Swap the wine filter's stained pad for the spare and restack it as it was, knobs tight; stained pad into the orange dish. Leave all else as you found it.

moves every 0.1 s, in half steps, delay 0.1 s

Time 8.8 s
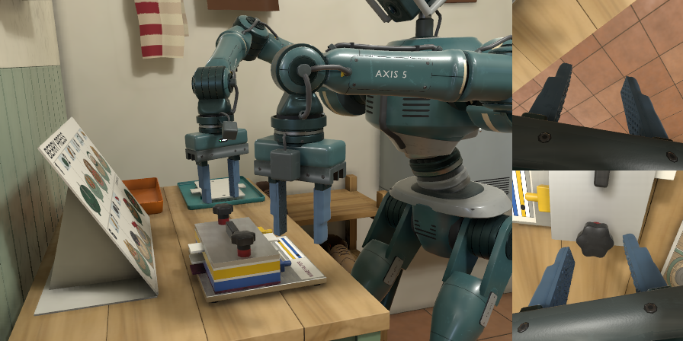C513 R477568470500600500418500443050e492489540 L510560397500600500582500443050e584511409

R500528498
hold
R500504500
hold
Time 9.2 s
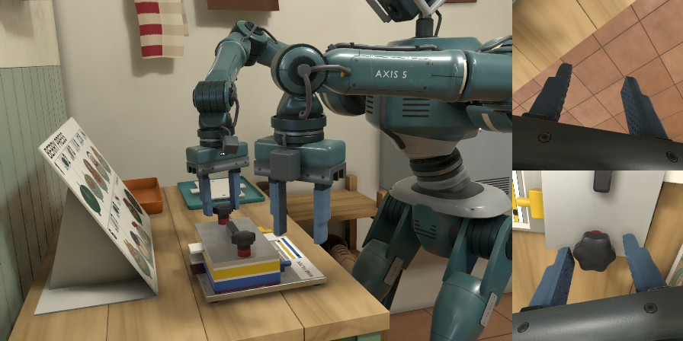C513 R477573469500600500418500443050e491492539 L510560397500600500582500443050e584511409

R500500502500500500460
R500500500500500500460
R500500500500500500460
R497500497498500500462
hold
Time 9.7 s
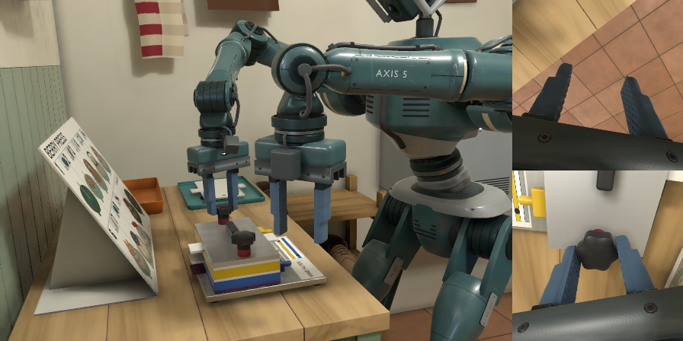C513 R477573470500600500418500443036e491492539 L510560397500600500582500443050e584511409

hold
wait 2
R498500498500500502500
R500500500500492502500
R500500500500454502500
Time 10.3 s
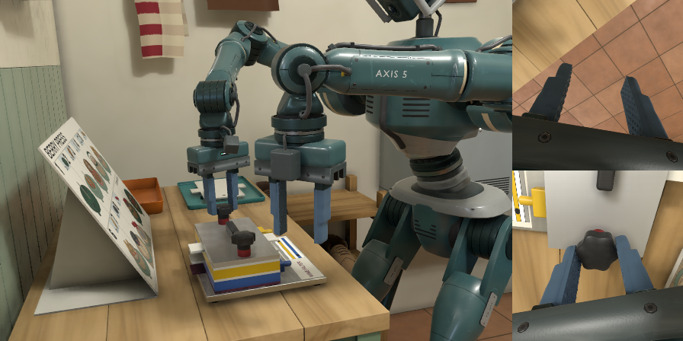C513 R477573470500600500418500442036e491492539 L510560397500600500582500443050e584511409

R500500500498410502500
R500500500498390502500
R500500500496388501500
R500500500496388501500
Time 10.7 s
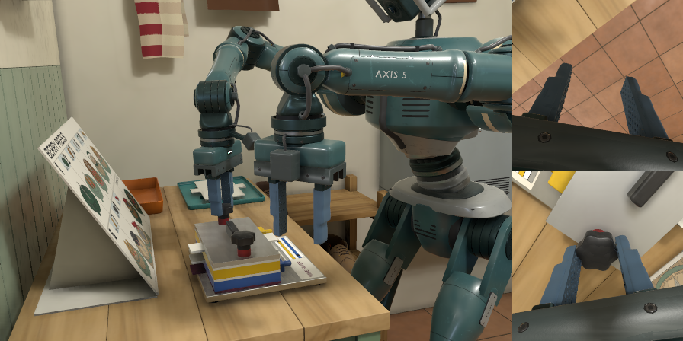C513 R477573470500600501469501405036e490495540 L510560397500600500582500443050e584511409

R500500500496394499510
R500498500496434499500
R500500502498476500500
R500500500498496500500
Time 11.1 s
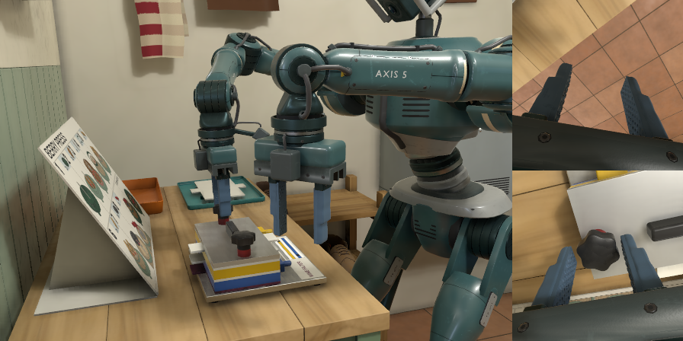C513 R477573470500600500529500404046e488498541 L510560397500600500582500443050e584511409

R500498498500500502500
R502488498504500509500
R503480497509500516500
R501484486510500519500
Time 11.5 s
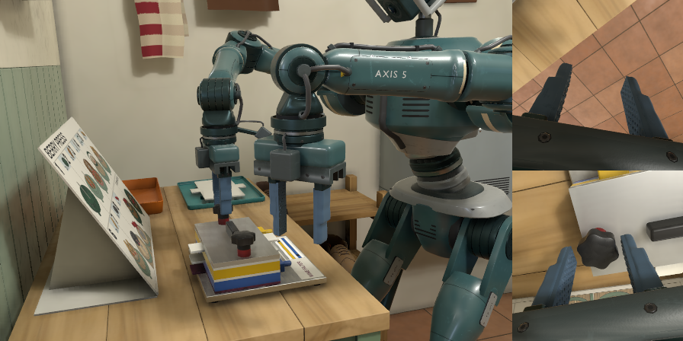C513 R477572470497600501530502404046e489497541 L510560397500600500582500443050e584511409

R499496479510500519500
R497502485508500512500
R499502494503500505500e511492486
Re505492497
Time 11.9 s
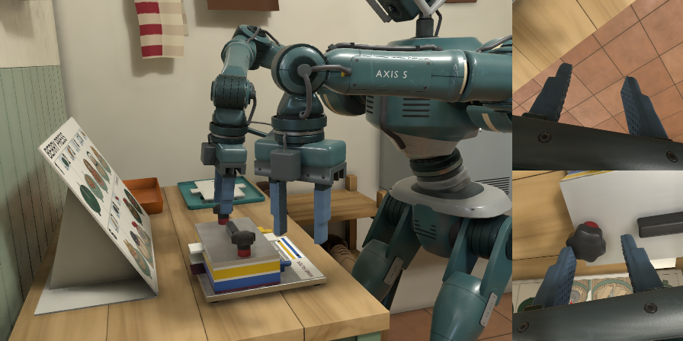C513 R477570467485598508529513405046e493495534 L510560397500600500582500443050e584511409

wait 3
R502502500
hold
R502504500
hold
hold
R500506500
R500510502
R490512498
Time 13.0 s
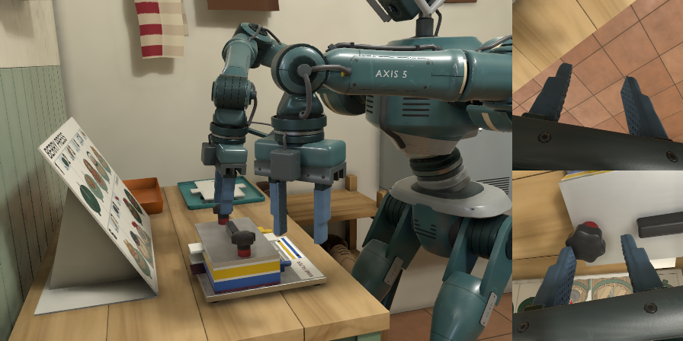C513 R477570467484598508529512405046e494494533 L510560397500600500582500443050e584511409

R476512490
R470514477
R486514462
R510516463
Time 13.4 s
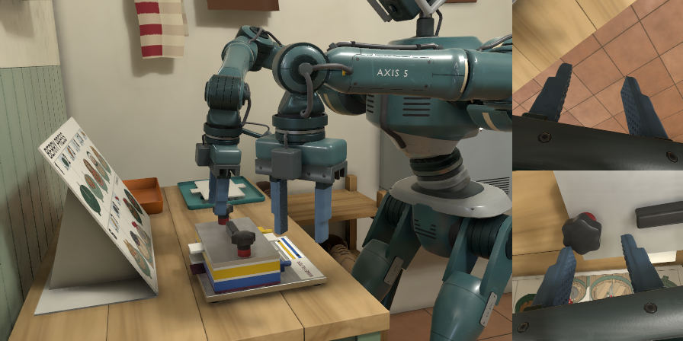C513 R474570465485598509528513405047e494496531 L510559397500600500582500443050e584511409

R532516476
R539518499
R536520522
R514520536
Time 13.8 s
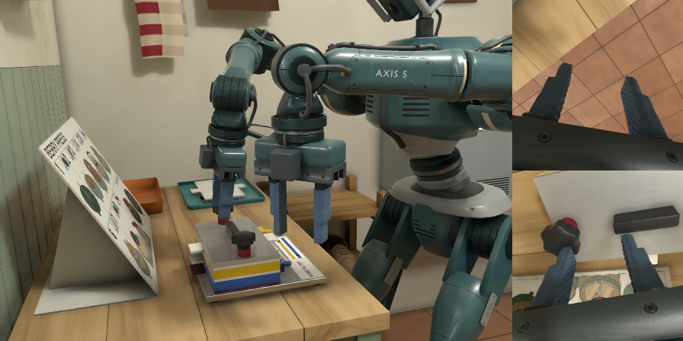C513 R478570461483598509528514405046e497497527 L510560397500600500582500443050e584511409

R489518539
R470518524
R459516501
R466514480
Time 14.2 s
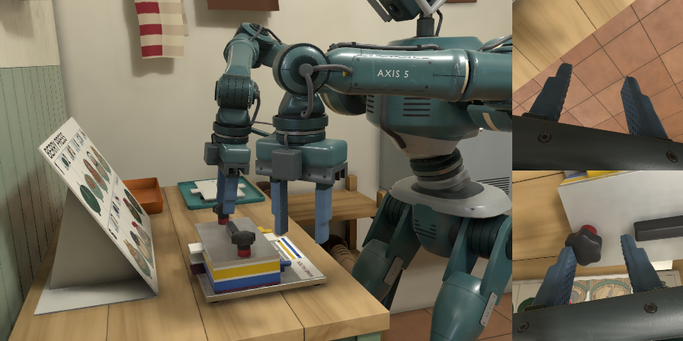C513 R478570466484598509529513405046e494494533 L511560397500600500582500443050e584511409

R484514462
R511514461
R532516474
R539518499
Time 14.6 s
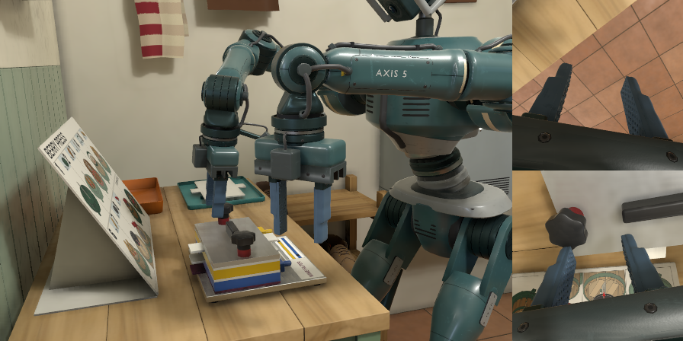C513 R474570461484598510528514405047e496498528 L510560397500600500582500443050e584511409

R534520522
R514520536
R491518539
R470518526
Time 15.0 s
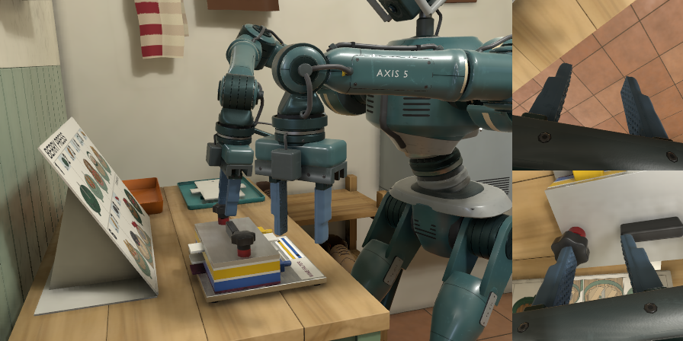C513 R480570463484598508529513405046e495495531 L511560397500600500582500443050e584511409

R458516503
R464514480
R486514462
R511514461
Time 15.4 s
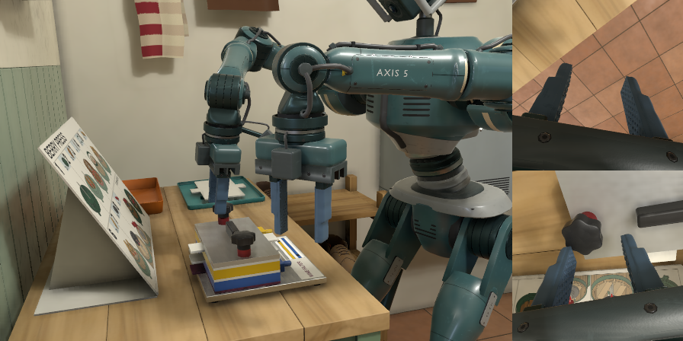C513 R474570465485598509528513405047e494497531 L510559397500600500582500443050e584511409

R532516474
R539518499
R534520522
R514520536
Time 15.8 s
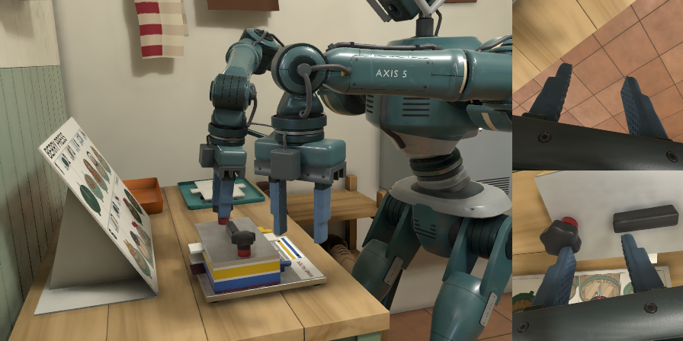C513 R477570460484598509528514405047e497497528 L510560397500600500582500443050e584511409

R491518539
R472516526
R458516503
R464514480
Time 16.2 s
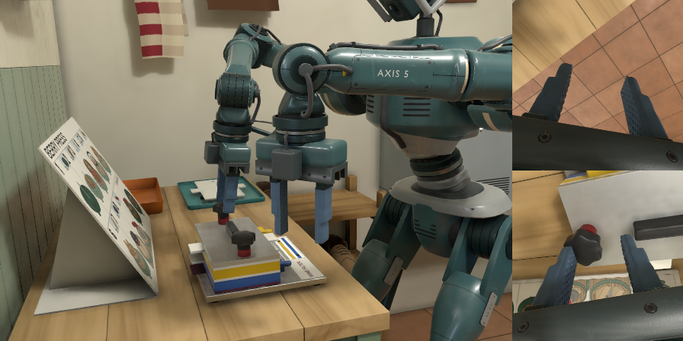C513 R478569466484598508529513405046e494495533 L511560397500600500582500443050e584511409

R484514462
R511516461
R532516474
R539518499
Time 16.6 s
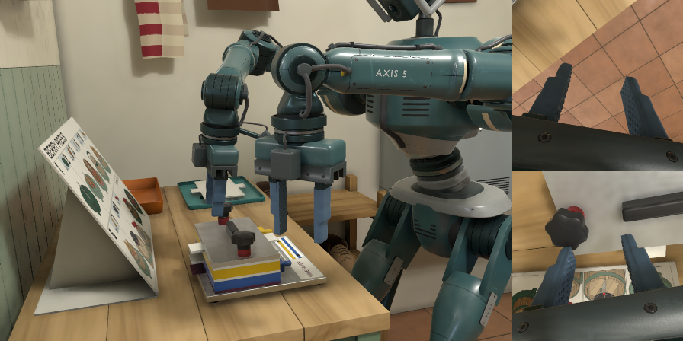C513 R474569461484598510528514405047e496498528 L510560397500600500582500443050e584511409

R536520522
R516520536
R489520539
R470516526
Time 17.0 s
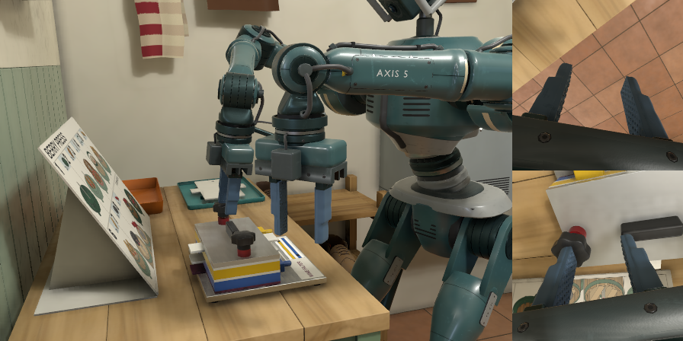C513 R480569464483598508529513405046e495495531 L511560397500600500582500443050e584511409

R458514503
R463514490
R480514489
hold
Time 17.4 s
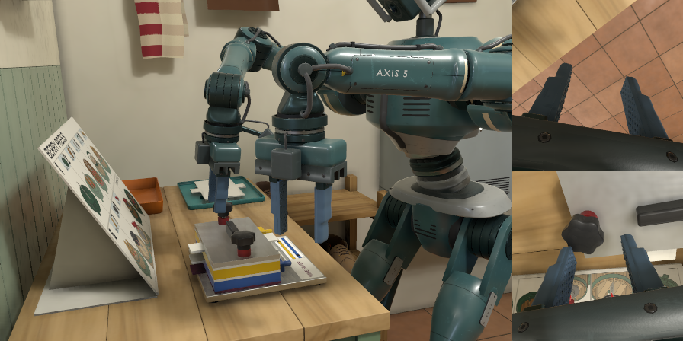C513 R474569465485598509528513405046e494496532 L510560397500600500582500443050e584511409

hold
R502500509494500492503
R511488517487502485500
R518488522486516480500
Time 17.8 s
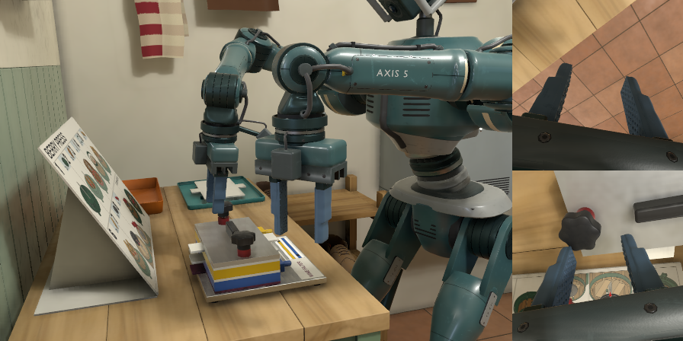C513 R474569466487599508528511405049e493497533 L510560397500600500582500443050e584511409

R520494521488534481500
R512512511492554488500
R503524503497570495500
R500522500500576500500
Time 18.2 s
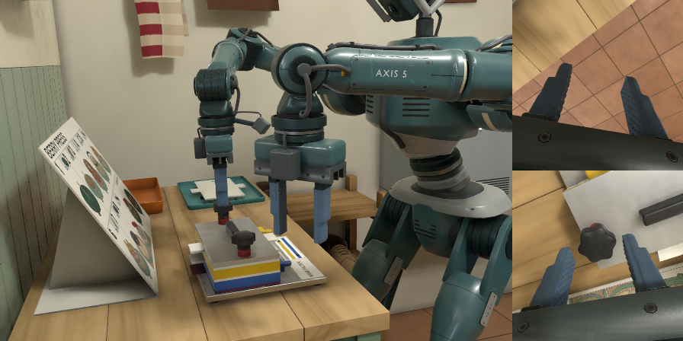C513 R477569470500600500505500400049e489496542 L510560397500600500582500443050e584511409

R500514500502574500460
R500506500502546500460
R498502500500518500460
R500500500500502500462
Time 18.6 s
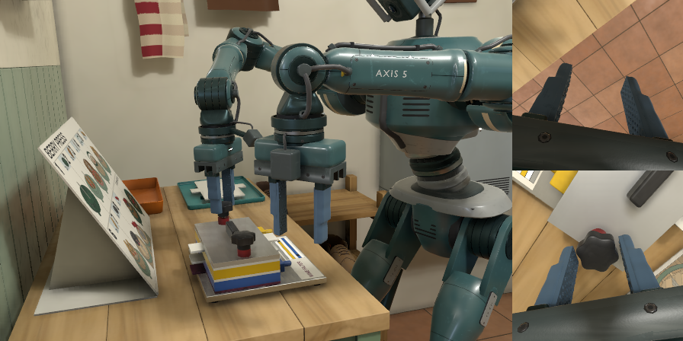C513 R477572470500600500459500409038e489496541 L510560397500600500582500443050e584511409

R500500500500492500500
R500500500498452500500
R498500500498410500500
R498500500498392502500
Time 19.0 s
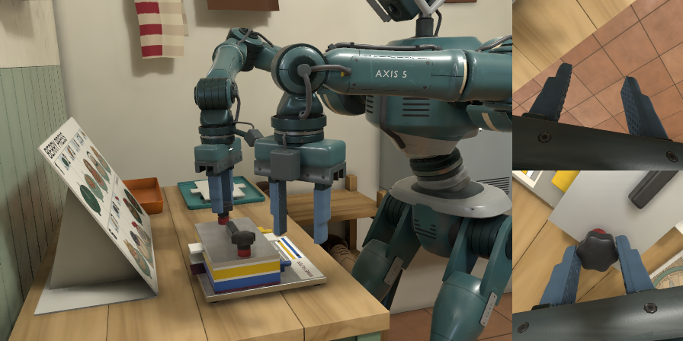C513 R477572470500600500471500404036e489496541 L510560397500600500582500443050e584511409

R498500500498390502500e495510505
R498500500496388499500
R498500500496386501500
R498500500496386499500
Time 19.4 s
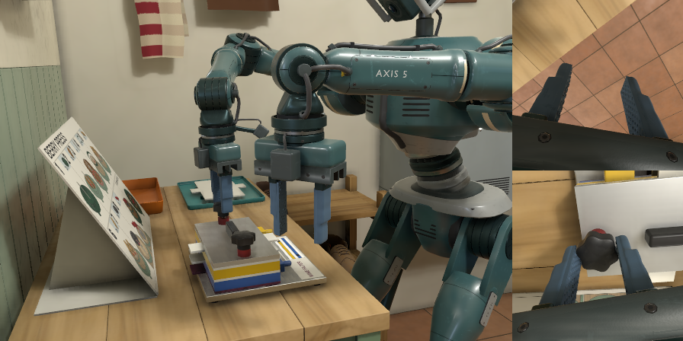C513 R477572470500600501550501413036e488499541 L510560397500600500582500443050e584511409

R498500500496386499500
R498500500496386499500e494510507
R498500500496388499500
R498500500496388499500
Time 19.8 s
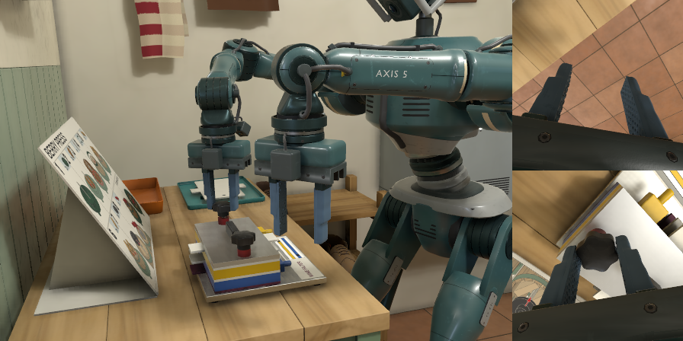C513 R477572470499600501598501479036e487502542 L510560397500600500582500443050e584511409

R500500500498388500500
R500500500500388500500
R500500500500386502500
R500500500498386502500e499502504
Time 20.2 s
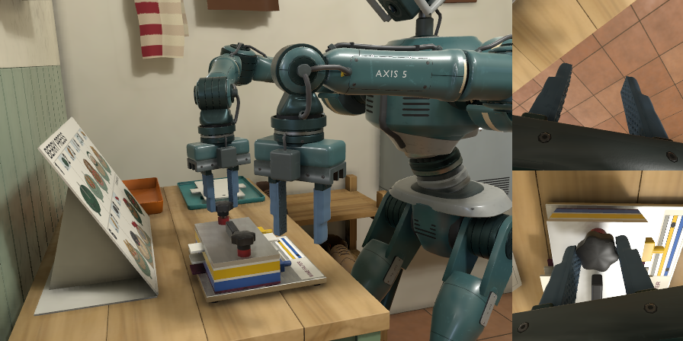C513 R477572470500600500587500550036e485505543 L510560397500600500582500443050e584511409

R500500500498388500500
R500500500500388500500
R500500500500388500500
R500500500498388502500
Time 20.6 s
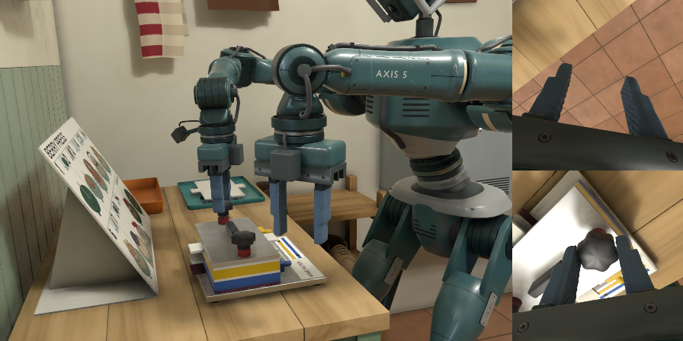C513 R477572470500600500510500599036e485506544 L510560397500600500582500443050e584511409

R500500500498386502500
R500500500498386500500
R500500500500394500500e500502498
R500500500500434500500
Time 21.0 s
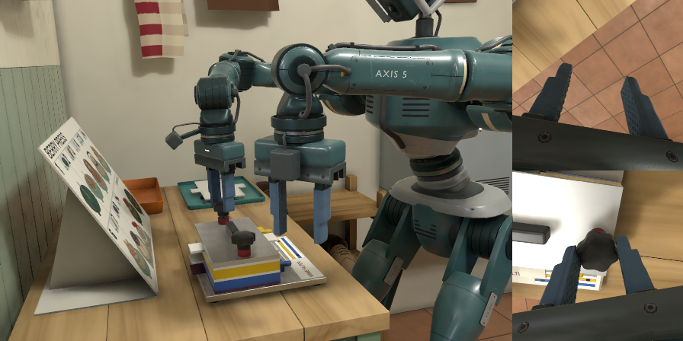C513 R477572470500600500433500574036e485509544 L510560397500600500582500443050e584511409

R500500500500476502500
hold
R500500500500500500500
hold
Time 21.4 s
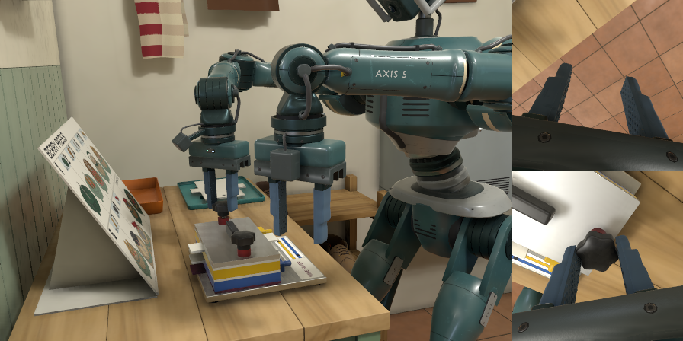C513 R477572470500600500414500551036e485509544 L510560397500600500582500443050e584511409

hold
R500494500
R500488500
hold
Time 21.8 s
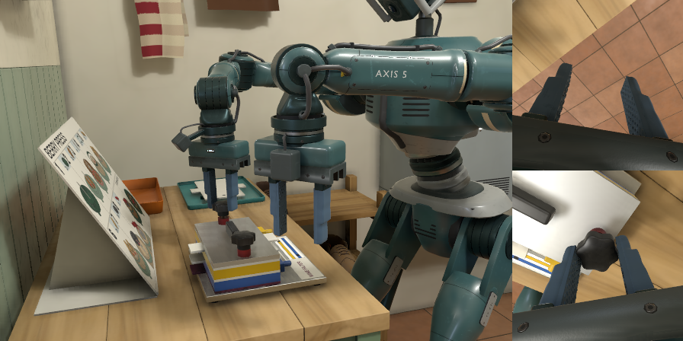C513 R477572470500600500414500552036e485509544 L510560397500600500582500443050e584511409

hold
hold
R511490505500502500500
R530482511500504500500 L499500504500502500500
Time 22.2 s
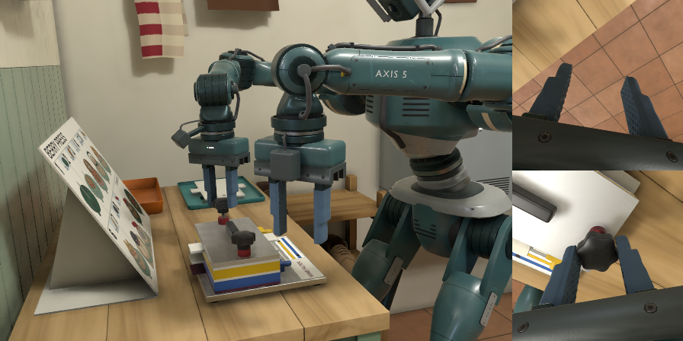C513 R477570470500600500414500552036e485508544 L510560397500600500582500443050e584511409

R559486519500508500500 L490500516500508500500
R582502527502514500500 L478502532500516500500
R590522528502518500500 L466504552500528500500
R588540528500518498500 L458506568500536500500
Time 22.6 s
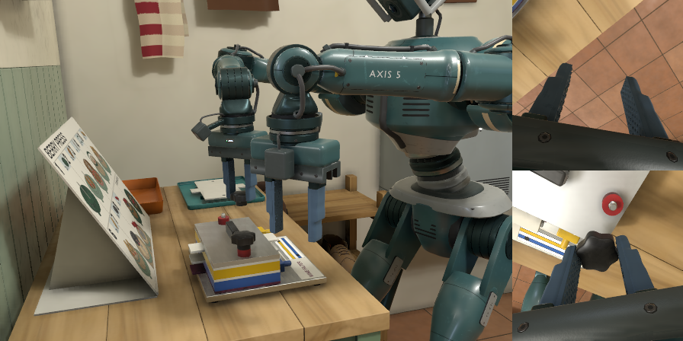C513 R489568473499600500418499557036e484505548 L508560400500600500579500439050e582511410

R565560521500516498500 L452506577500540500500
R541574511500516498500 L449506581500542500500
R520572504500512498500e500526490 L450504577500540500500e450496540
R506556501500508500500e500520492 L456504570500536500500e458494540
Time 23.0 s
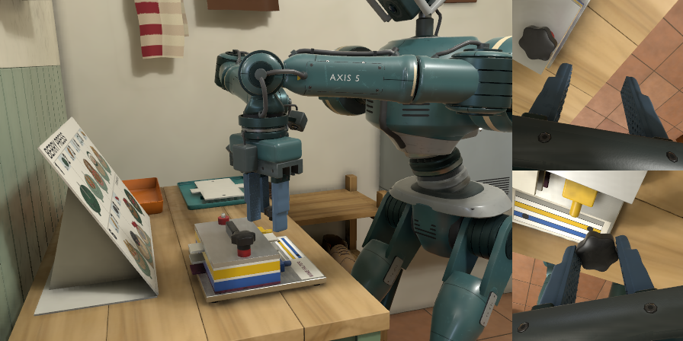C513 R503580478500600500426500567036e483510548 L498561416500600500558500418050e573512417

R500534500 L467502554500528502500
R500520500500502500514 L478502536500518502500
L488502516500508500500
hold
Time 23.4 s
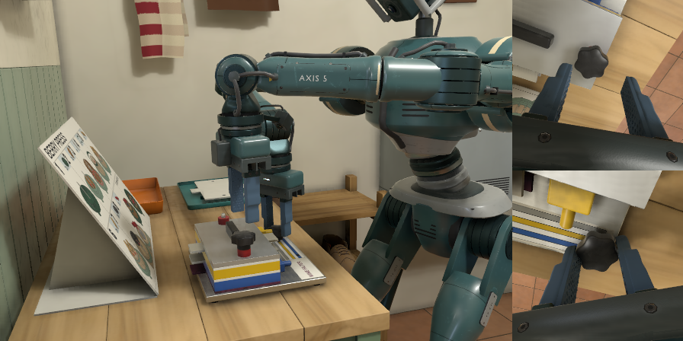C513 R504589478500600500428500570039e483513547 L490562428500600500540500408050e565512423

L500500500500500500500
hold
R500500500
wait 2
R500480500 L500522500
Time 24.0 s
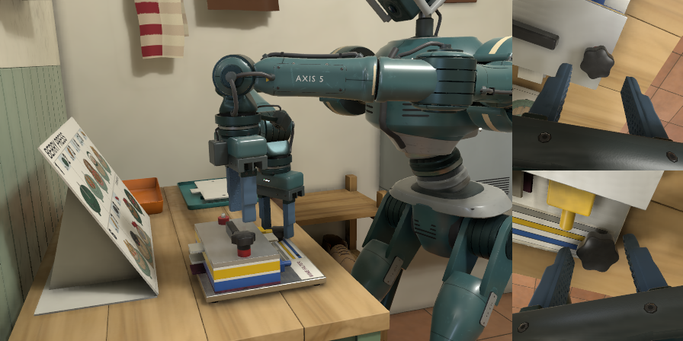C513 R504589478500600500428500570050e483513547 L490562429500600500538500408050e564512424

R500456502500502500486 L500544502
R490432506500506500500 L500552502500502500500
R481422512500518500500 L500544500
R473436519500552500500 L500526500
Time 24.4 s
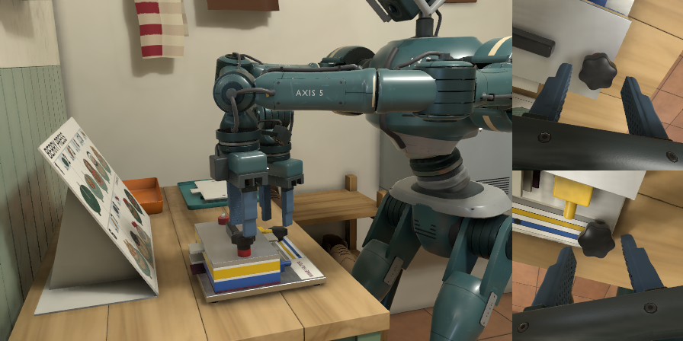C513 R503581478500600500430500571042e483509549 L490569429500600500538500407050e564515424

R470460524500586500500
R463476529502604500500e496476534
R457480529502608498500e498474536
R454482531500608498500
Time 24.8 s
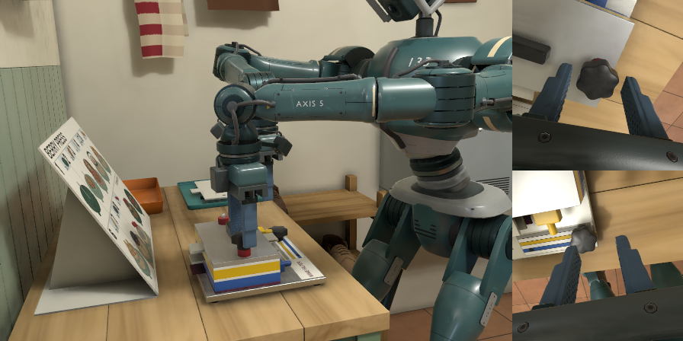C513 R496571483500600500478500597036e482503556 L490572429500600500538500407050e565517424

R454484533500608500500
R454484533502606500500
R454484533502606500500
R457484529502598500500
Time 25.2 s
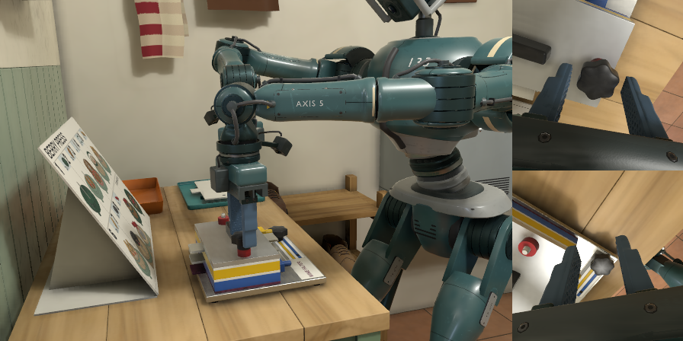C513 R487567490500600500554500584036e481499564 L490572429500600500537500407050e565517424

R463486527500584500500e503486525
R473490521500564500500e502488517
R481492512500542500500e501492513 L500500500500500500460
R490498506500522500500 L500500500500500500460
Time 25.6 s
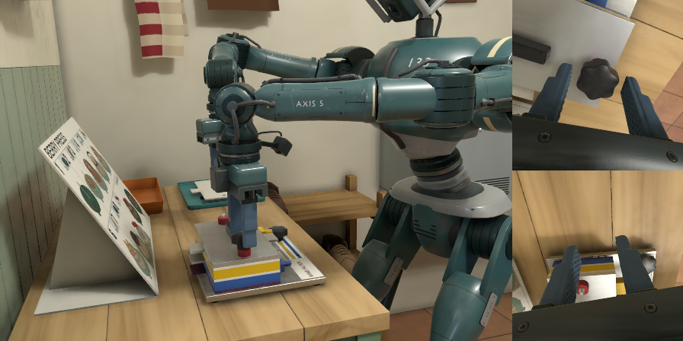C513 R478564496500600500593500536036e482497570 L490572429500600500537500407050e565517424

R498500502 L500502500500500500460
L500502500500500500462
hold
hold
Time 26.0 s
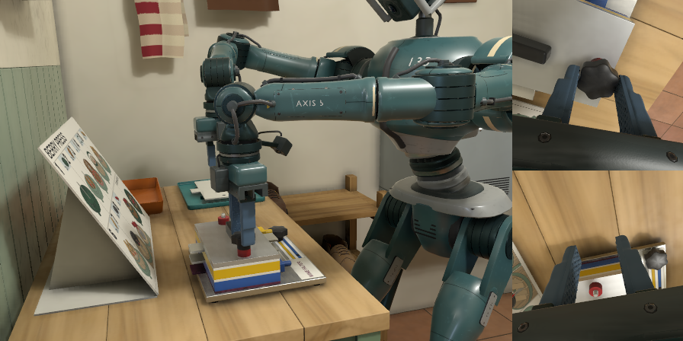C513 R477563497500600500596500527036e482497571 L490572429500600500538500407036e564517424

hold
L500502500500452500500
L500502500500406498500e502494502
L500502500500388498500
L500502500502394498500
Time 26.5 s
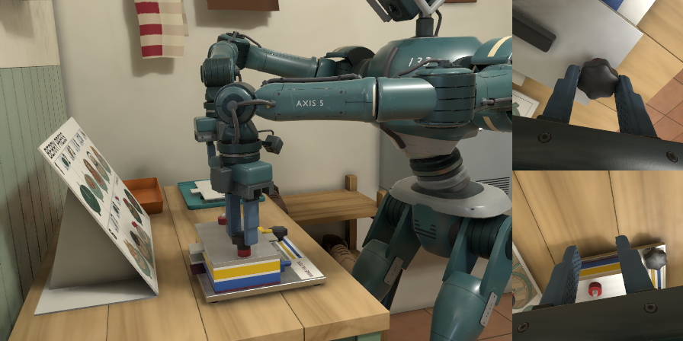C513 R477563497500600500596501527036e482497571 L490572429500600500566500425036e564517424

L500502500502418498500
L500502500500446500500
L500502500500458500500
L500502502500462500500
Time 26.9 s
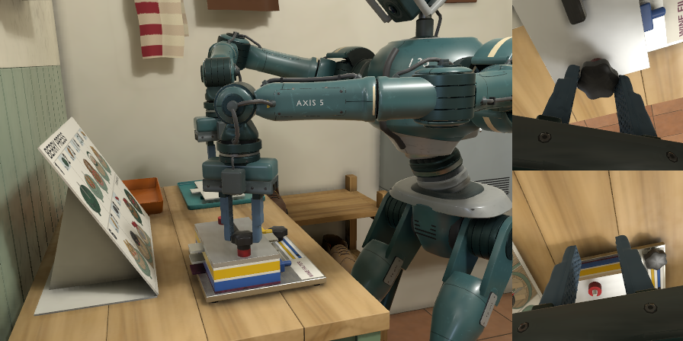C513 R477563497500600500596501527036e482497571 L490572429500600500597500477036e565517423

L500502502500464500500
L500502502500466500510e500496500
L500502502500478500500
hold
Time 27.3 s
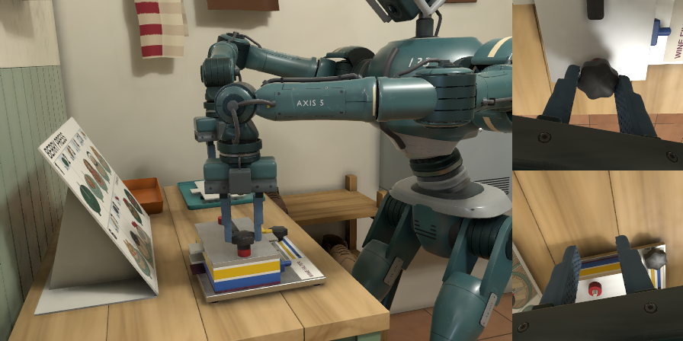C513 R477563497500600500596501527036e482496571 L490572429500600500600500504039e565517423

hold
L500496498
L500486500494500507500
L500478498487500511500
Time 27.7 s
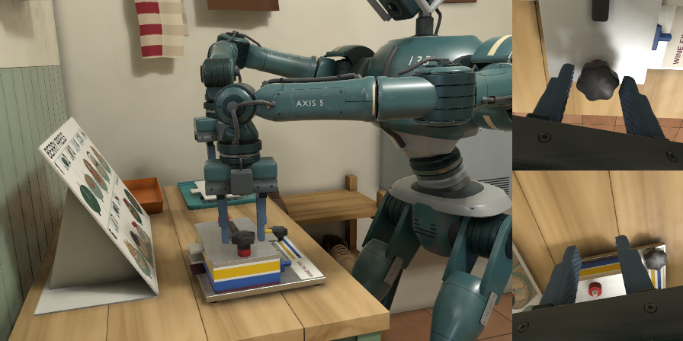C513 R477563497500600500596500527036e482496571 L490572429500600500600500507046e565517423

L510482494482500515500
L518494492482500515500
L515502495
L504502499497500503500
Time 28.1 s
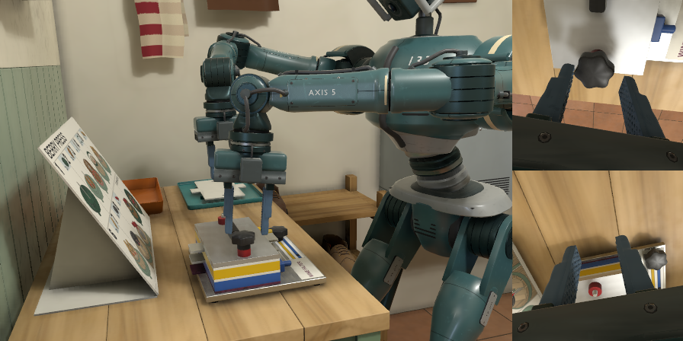C513 R477563497500600500596500527036e482496571 L492569428490599488599511507046e570514418

hold
L500500500
hold
L500506500
L499512496
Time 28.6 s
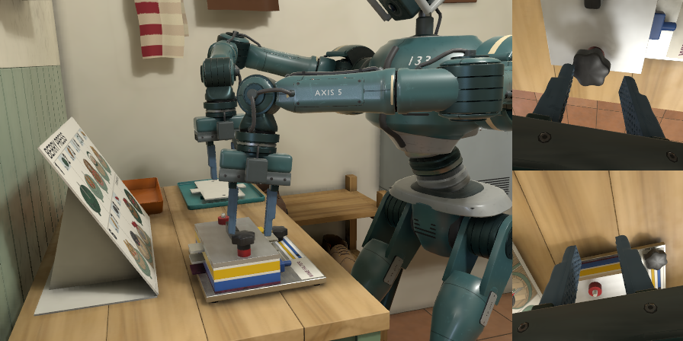C513 R477563497500600500596501527036e482496571 L492569428489599487599512507046e571514417

L500514480
L506516464
L523516468
L538516486
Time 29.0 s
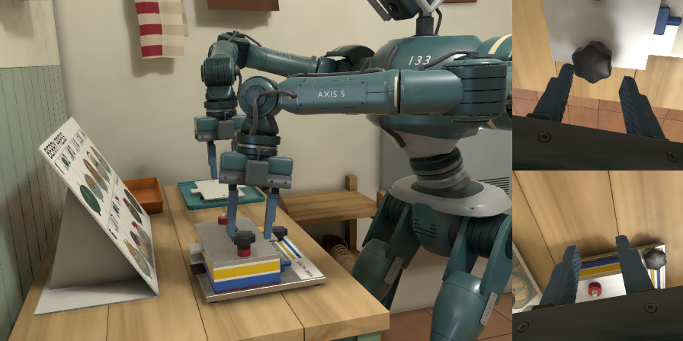C513 R478563497499600499596501527036e482496571 L492570425487598488599514506046e573515416

L538518513
L526520532
L501522541
L478524536
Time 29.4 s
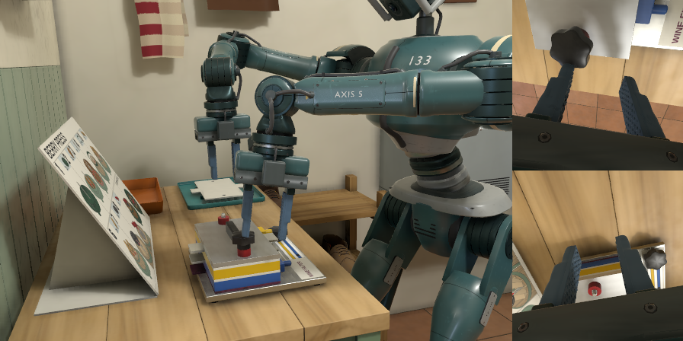C513 R478563496499600500596501527036e481496571 L498570425486598486599515507046e578515413

L462524516
L461522491
L482520471
L502518464
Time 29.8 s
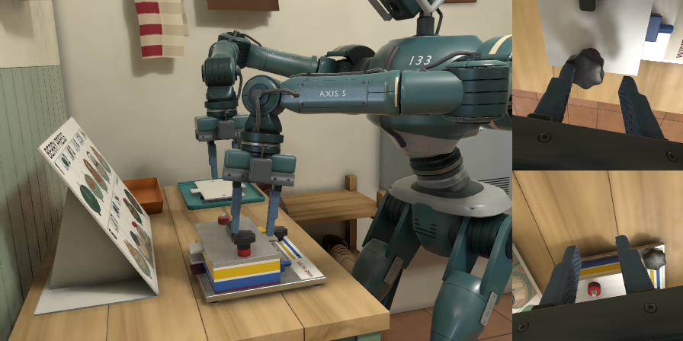C513 R478563497499600500596501527036e482496571 L493570428487598487599514507045e572515417

L525516469
L540516484
L539518511
R500500500 L526520532
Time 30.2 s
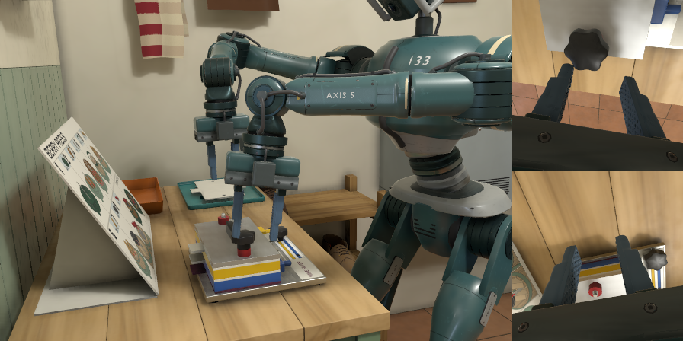C513 R477563497500600500596501527036e481496571 L494570423486598487599515506047e576516414

L501522541
L477524538
L462524516
L461522491
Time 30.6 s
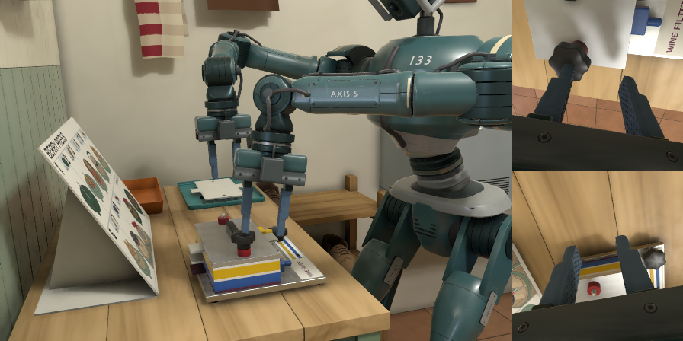C513 R478563497499600500596501527036e482496571 L497570429487598486599515507046e575516415

L482518471
L502518464
L523516468
L540516484
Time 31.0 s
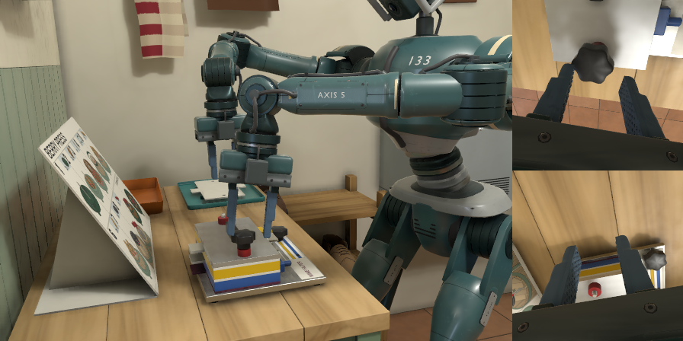C513 R478563497500600499596501527036e482496571 L492569425487598488599514506046e573516416

L539518511
L526520532
L501522541
L478524536
